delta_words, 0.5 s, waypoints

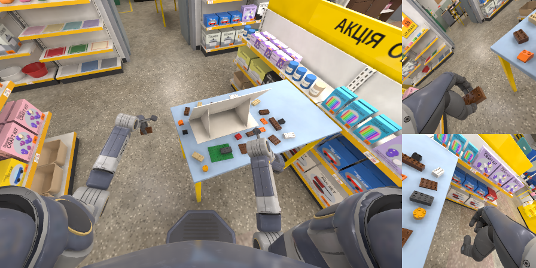R 319 664 265, 1 100 0, 100 -1 0, 12, tips 17 28 106, 17 66 108, 6 43 74, -10 40 66, -21 39 60. L -313 668 480, 1 100 0, 28 0 -96, 25, tips 15 -27 124, 24 -68 125, 7 -68 125, -10 -43 56, -22 -41 51. Base. Head 0 56. Camera 1514, 0 83 56, 100 0 0

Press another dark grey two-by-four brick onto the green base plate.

R right 7 down 4 away 7 tipaway 0 close 1t500500499i500499500m500500498r500500500l500500500 L right 6 down 2 away 6 tipaway 0 close 14t504465485i497520493m498518493r500500500l500500500 B540379632
